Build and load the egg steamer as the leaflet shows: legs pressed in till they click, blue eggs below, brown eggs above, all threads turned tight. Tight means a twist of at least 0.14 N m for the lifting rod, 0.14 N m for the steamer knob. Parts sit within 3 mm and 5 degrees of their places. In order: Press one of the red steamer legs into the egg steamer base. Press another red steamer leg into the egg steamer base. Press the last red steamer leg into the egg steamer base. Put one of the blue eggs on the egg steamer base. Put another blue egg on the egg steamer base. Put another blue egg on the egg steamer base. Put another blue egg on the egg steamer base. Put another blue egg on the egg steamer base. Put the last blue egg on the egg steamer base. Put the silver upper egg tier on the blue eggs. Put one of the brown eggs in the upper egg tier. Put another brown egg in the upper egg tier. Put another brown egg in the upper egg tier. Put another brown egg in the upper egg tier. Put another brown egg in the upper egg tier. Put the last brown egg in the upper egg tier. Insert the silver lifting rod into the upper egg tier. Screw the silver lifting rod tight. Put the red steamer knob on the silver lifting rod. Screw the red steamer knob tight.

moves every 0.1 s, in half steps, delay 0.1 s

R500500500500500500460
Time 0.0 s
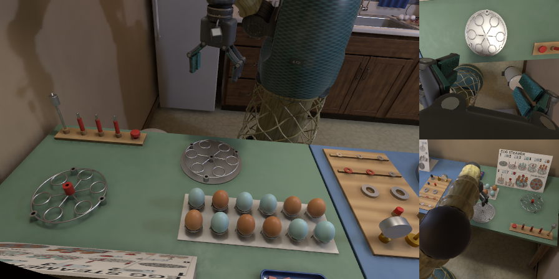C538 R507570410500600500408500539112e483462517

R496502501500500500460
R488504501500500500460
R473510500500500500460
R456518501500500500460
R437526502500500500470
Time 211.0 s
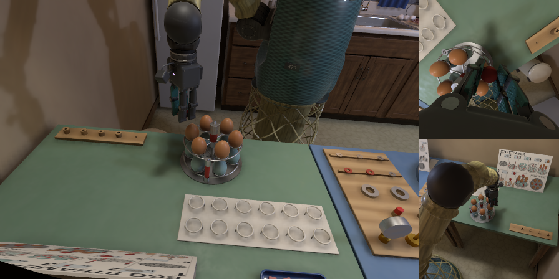C538 R488591393499600500442500582029e491457487

R563478468499466498500
R546484475499472498500
R531490484499480498500
R516494491500488500500
R505498496
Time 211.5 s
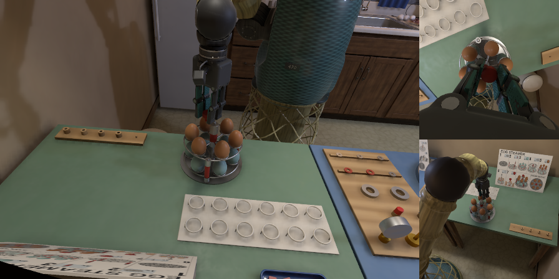C538 R504586386500600500422500563029e494457483

hold
hold
R504502505
R508504511
R516504518e497496510
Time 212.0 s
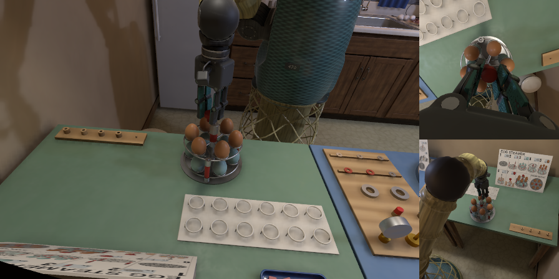C538 R505586386500600500421500561029e494457482

R520508523e498496511
R516512518e504496505
R511514512e503498498
R505512504e501502494
R501512502e498504494
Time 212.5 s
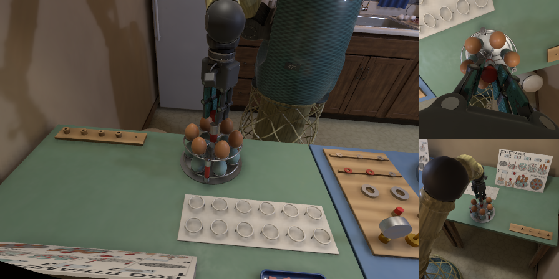C538 R509589390500600500421500561029e495456483

Re499504496
hold
R500504500502500499500
hold
hold
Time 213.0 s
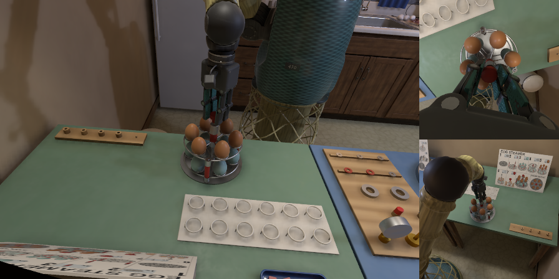C538 R509589390500600500421500561029e494457483

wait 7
R498502501
hold
R500504503
R503502500
R502502499
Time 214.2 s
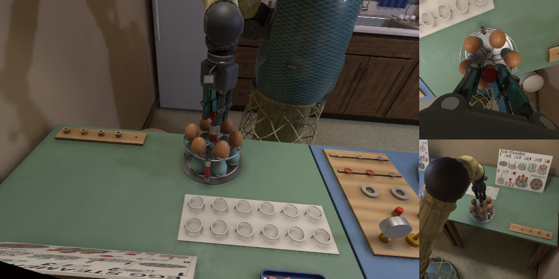C538 R509590390500600500421500561029e494457483

hold
R502502499
R502504499
R502504499
R500504500
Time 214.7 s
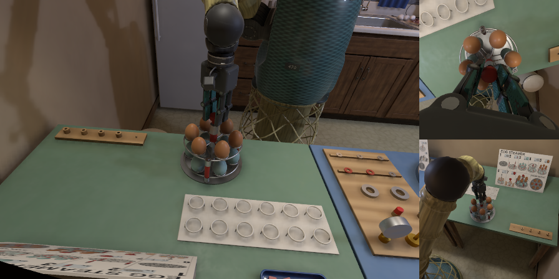C538 R509591390500600500421500561029e494457482

hold
R502502499
R502502499
R502504499
R500506500
hold
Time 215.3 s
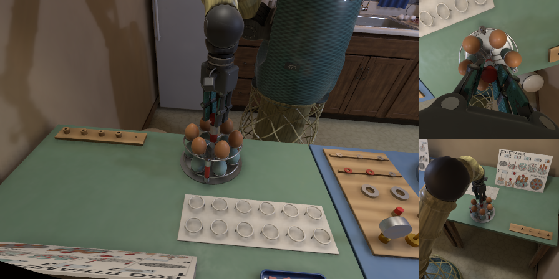C538 R509591390500600500421500561029e494457482

hold
hold
hold
R501504502
hold
R500500500
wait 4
R500502500
hold
hold
R500502500500526500500
R500502500500554500500
R502504499501578502500e564478482
R500504500501594502500
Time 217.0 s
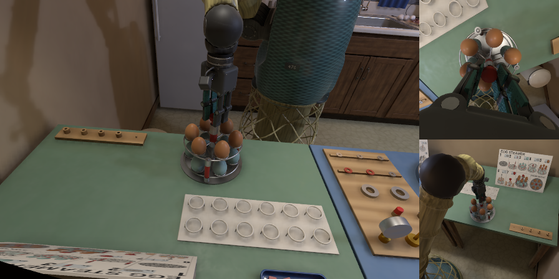C538 R509591390501600500434500575029e499455481

R500504500500600500500
R500504500500602500500
R500504500501602502500e588486474
R500504500501602502500
R500504500501602502500
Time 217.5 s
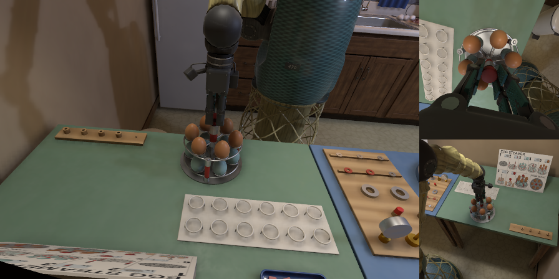C538 R509591390501600500520500598029e521450476

R500504500501602502500e590500473
R500504500501602502500
R500504500500600500500
R500504500500584500500
R500504500501564502500e556510481
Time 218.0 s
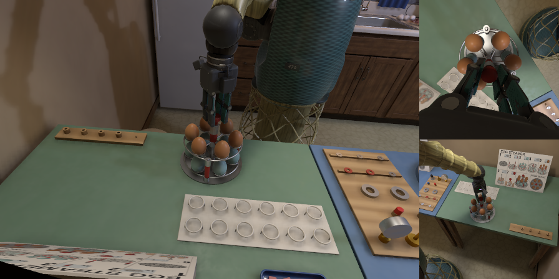C538 R509591390501600500591499540029e545450469

R500504500501538502500
hold
hold
R500500500500500500500
hold
hold
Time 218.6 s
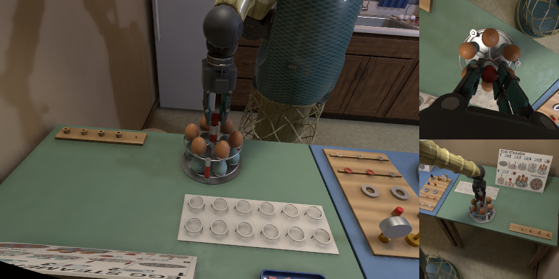C538 R509591390501600500599499511029e552451466

hold
R500500500500500500511
hold
hold
hold
